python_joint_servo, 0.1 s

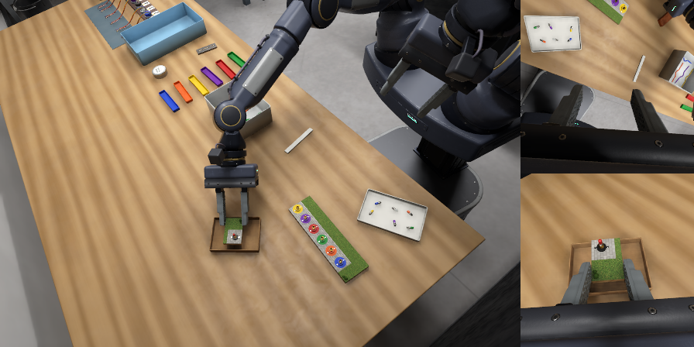R joints -18 77 -4 38 36 39 110, 735 133 37, 38 69 -62, 87 -49 -1, 39. L joints 25 -5 34 98 -5 73 -139, 398 200 275, 24 -25 -94, 50 -79 34, 59. Torso joints 418. Camera 738 479 691, -14 -54 -83, -89 43 -13
right.servo_j([-0.308, 1.345, -0.078, 0.658, 0.626, 0.681, 1.919])
right.gripper.move(0.039)
left.servo_j([0.429, -0.084, 0.587, 1.708, -0.086, 1.276, -2.430])
left.gripper.move(0.059)
torso.move(0.418)

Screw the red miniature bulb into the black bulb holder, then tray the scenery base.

right.servo_j([-0.294, 1.374, -0.061, 0.646, 0.633, 0.674, 1.888])
right.gripper.move(0.037)
